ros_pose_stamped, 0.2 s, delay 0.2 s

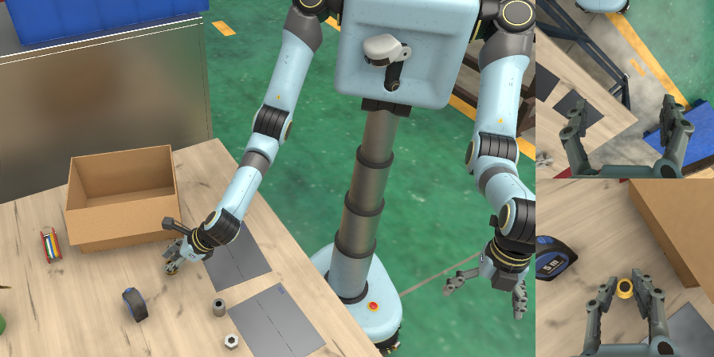R 571 -471 959, 9 -67 -74, -99 -17 2, 25. L 614 241 1170, 0 0 -100, 0 100 0, 104. Camera 1195 -27 1926, -71 -20 -67, -28 96 1
right_pose: {position: {x: 0.5708, y: -0.4707, z: 0.9595}, orientation: {x: 0.715, y: -0.598, z: 0.268, w: 0.242}}
right_gripper: {position: 0.0250}
left_pose: {position: {x: 0.6137, y: 0.2409, z: 1.1697}, orientation: {x: 0.000, y: -1.000, z: 0.000, w: 0.000}}
left_gripper: {position: 0.1040}

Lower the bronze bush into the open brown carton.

right_pose: {position: {x: 0.5810, y: -0.4661, z: 0.9957}, orientation: {x: 0.715, y: -0.598, z: 0.268, w: 0.241}}
right_gripper: {position: 0.0193}
